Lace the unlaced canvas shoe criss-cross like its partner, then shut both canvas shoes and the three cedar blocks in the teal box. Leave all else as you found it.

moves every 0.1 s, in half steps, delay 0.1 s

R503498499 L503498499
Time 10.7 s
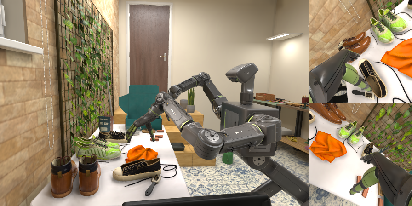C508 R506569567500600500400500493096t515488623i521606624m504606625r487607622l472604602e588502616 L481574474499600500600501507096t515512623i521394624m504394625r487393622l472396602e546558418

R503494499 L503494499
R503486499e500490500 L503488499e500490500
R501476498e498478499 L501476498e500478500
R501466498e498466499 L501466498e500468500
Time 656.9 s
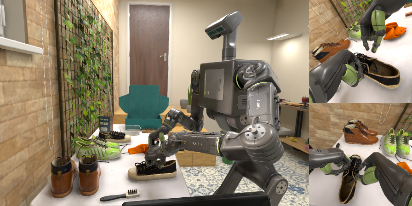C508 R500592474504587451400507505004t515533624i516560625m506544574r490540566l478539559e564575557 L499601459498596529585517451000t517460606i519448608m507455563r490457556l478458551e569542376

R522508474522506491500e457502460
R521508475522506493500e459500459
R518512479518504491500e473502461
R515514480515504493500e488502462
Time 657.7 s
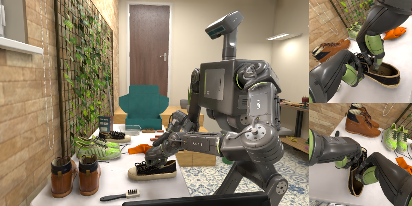C508 R506599465510595469402514512004t515533624i516559625m506544574r490540566l478539559e555576543 L499601458498596529585517451000t517460606i519448608m507455563r490457556l478458551e569542376

R484504499e473496506
R484502499i500502501e473494504
R485502499
R487502500i500502501
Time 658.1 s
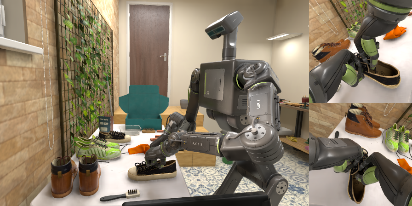C508 R502600465509595470402514512004t515533624i516560625m506544574r490540566l478539559e550576544 L499601458498596529585517451000t517460606i519448608m507455563r490457556l478458551e569542376

R490502499
R492504497i499503500
hold
hold
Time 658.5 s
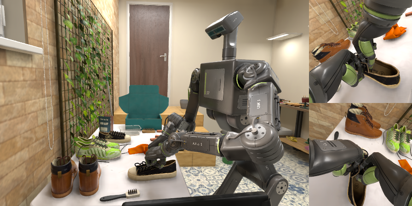C508 R501601464510595469402514512003t515533624i516559625m506544574r490540566l478539559e549575544 L499601458498596529585517451000t517460606i519448608m507455563r490457556l478458551e569542376

R500500500i499505501
hold
Ri499506501
hold
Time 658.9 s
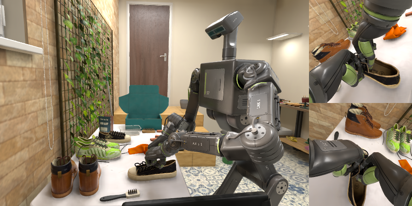C508 R501601464509595469402514513004t515533624i516559625m506544574r490540566l478539559e549575543 L499601458498596529585517451000t517460606i519448608m507455563r490457556l478458551e569542376

hold
Ri499506501 L501498504
L502500507
L504500508
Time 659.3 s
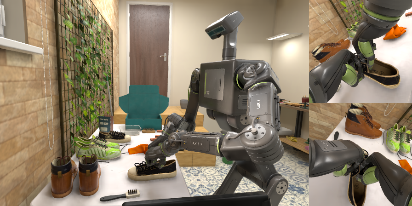C508 R501601464509595469402514513004t515533624i516560625m506544574r490540566l478539559e549575543 L499601459498596529585517451000t517460606i519448608m507455563r490457556l478458551e569542376

L504498506
hold
L503500503
Ri499506502 L501500503
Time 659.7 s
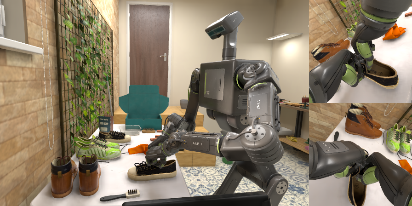C508 R501601464509595469402514513004t515533624i516560625m506544574r490540566l478539559e549575543 L500601460498596529585517451000t517460606i519448608m507455563r490457556l478458551e569543376

hold
Lt501493497i501507496
Lt501495498i501506497
Ri499504500
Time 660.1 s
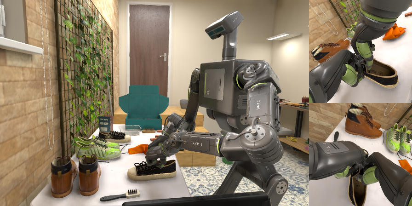C508 R501601464509595469402514512005t515533624i515562626m506544574r490540566l478539559e549575543 L500601460498596529585517451000t517460606i519448608m507455563r490457556l478458551e570543376

hold
R499500502i499503500 Lt501495498i501505497
R497502501
R496502499t500505500i500496500
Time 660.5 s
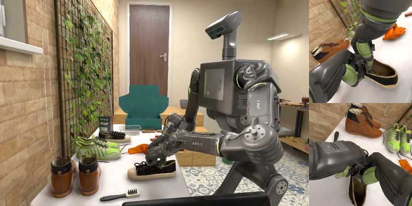C508 R501601464509595469402514512005t515533624i515561626m506544574r490540566l478539559e549575543 L500601460498596529585517451000t517460606i519448608m507455563r490457556l478458551e569543376

Ri500495500 Lm500500501
Ri501495500 Lr500500501
R500500500t501506500i501494500
Rt501507500i501494500 Lt501495497
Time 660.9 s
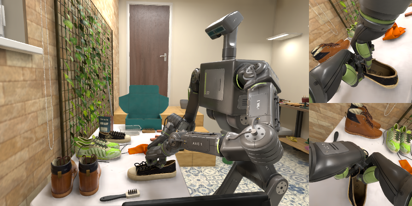C508 R500601464509595469402514513001t514534625i516557626m506544574r490540566l478539559e548575543 L500601460498596529585517451000t517460606i519448608m507455564r490457556l478458551e569543376

Ri501493499
Rt501510499i501491498
Lt501494497i501506496m500500499r500500499
Rt502507499i501496499 Lt501493497i501507496
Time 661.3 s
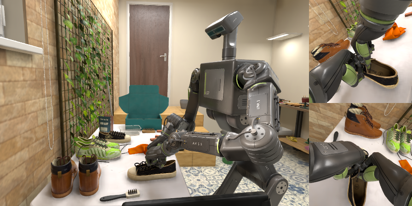C508 R500602464509595469402514513000t513538626i516553626m506544574r490540566l478539559e548575543 L500601460498596529585517451000t517460606i519448608m507455564r490457557l478458551e569543376

Rt503510496i502491497m500500499r500500499l501500499 Lt501492496
Rt504515494i503486495m500500497r500500497l501500497 Lt501491496i502508495
Rt504518493i503483493 Lt501490495i502509494
Rt504514495m500500497r500500497
